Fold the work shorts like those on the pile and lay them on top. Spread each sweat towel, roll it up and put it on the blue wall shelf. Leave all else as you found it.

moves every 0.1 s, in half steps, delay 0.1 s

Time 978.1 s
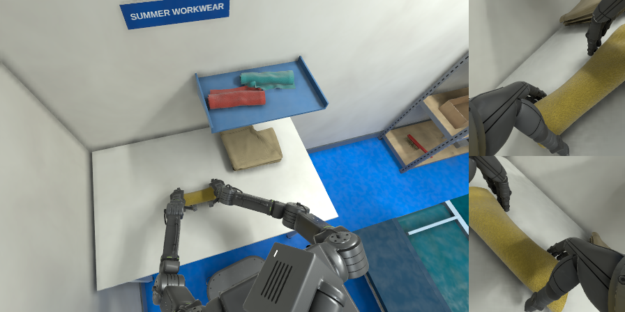C562 R490799353492600497459500591081t513490603i518589604m503590605r489590602l476588586e572735307 L451799341505600501522500402081t513511603i517411604m503411606r489410602l477414587e456738245

R502508500
R502504500 L502504498
Ll500498499
hold
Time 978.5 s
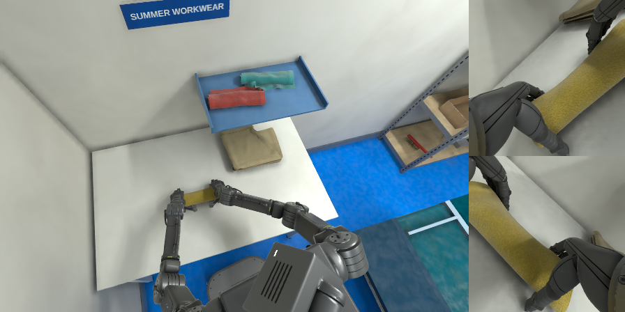C562 R490800353492600497459500591081t513490603i518589604m503590605r489590602l476588586e572735307 L451800341505600501522500402081t513511603i517411604m503411606r489410602l476413586e456738245

hold
hold
hold
L500498500
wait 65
Rt500503501i500496501m500498500r500498500l500499500 Lt500496501i500501500r500501500l500501500
Rt500510501i500493501m500494500r500494500l500497502 Lt500490502i500505501m500504500r500504500l500503502
Rt500510501i500493501r500494500 Lt500491501i500506501
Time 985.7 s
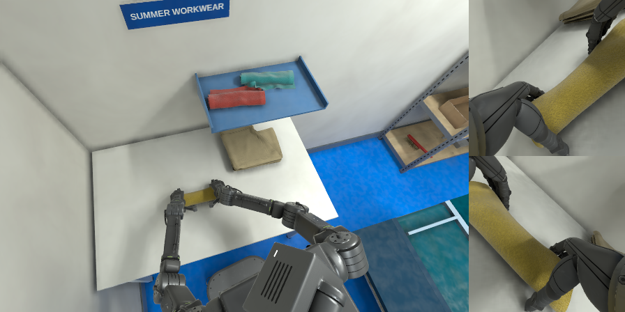C562 R490800353492600497459500591081t513491603i518587605m503588605r489589602l476587586e572735307 L451800341505600501522500402081t513509604i517412605m503411606r489411603l477413586e456738245

Rt500508501i500494500m500494500r500494500 Lt500493501i500507501m500504500r500504500
Rt500507500i500495500m500494500r500494500l500497501 Lt500496500i500505500m500504500r500504500l500503501
Rt500506500i500495500m500494500r500494500l501496502 Lt500496500i500504500m500504500r500504500l500504502
Rt500505500i500495500m500495500r500494500l500498501 Li500504500m500504500r500504500l500502501
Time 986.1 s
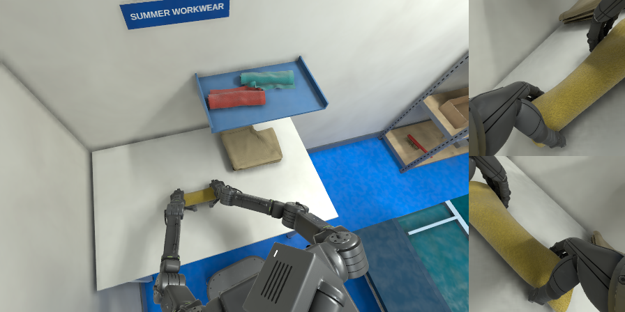C562 R490800353492600497459500591064t513503604i518578605m503580605r489580602l476583588e572735307 L451800341505600501522500402068t513499605i517421606m503417606r489417603l476417588e456738245

Rt500506500i500495500m500495500r500494500 Lt500496500i500504500m500504500r500504500l500502501
Rt500506500i500495500m500495500r500494500l500496502 Lt500496500i500504500m500504500r500504500
Ri500495500m500495500r500494500l500495502 Lt500496500i500504500m500505500r500504500l500502501
Rt500504500i500495500m500495500r500494500l500495502 Lt500496500i500504500m500505500r500504500l500503501
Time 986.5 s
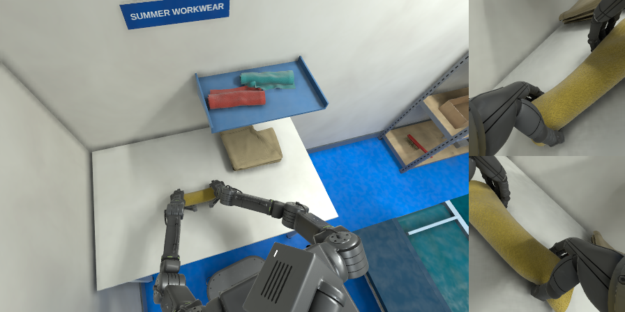C562 R490800353492600497459500591051t513509604i518572605m503574605r489573602l477580590e572735307 L451800341505600501522500402059t513495605i517425605m503422606r489422602l476419589e456738245

Rt500504500i500495500m500495500r500495500l500496501 Lt500496500i500504500m500505500r500504500
Ri500495500m500495500r500495500l500494501 Li500504500m500505500r500504500l500503501
Rt500504500i500495500m500495500r500495500l500494500 Lt500497500i500504500m500505500r500504500l500506501
Ri500495500m500495500r500495500l500495500 Lt500497500i500505500m500505500r500504500l500509501
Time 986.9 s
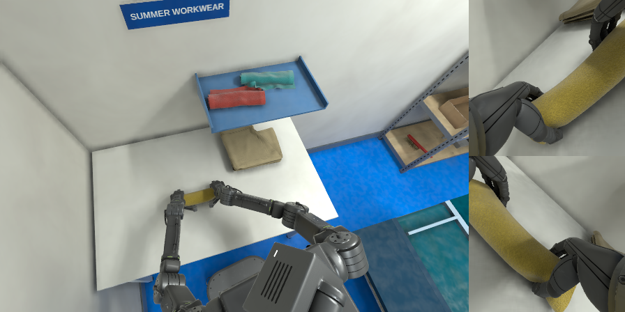C562 R490800353492600497459500591043t513512604i518567605m503568605r489566602l477572592e572735307 L451800341505600501522500402050t513491605i517430605m503428606r489427602l476423591e456738245

Rt500504500i500495500m500495500r500495500l500496500 Lt500496500m500505500r500505500
Rt500504500i500495500m500495500r500495500l500495500 Li500505500m500505500r500505500l500506500
Rt500504500i500495500m500495500r500496500l500495500 Lt500496500i500505500m500505500r500505500l500506500
Rt500504500i500494500m500495500r500496500l500495500 Li500505500m500506500r500505500l500506500
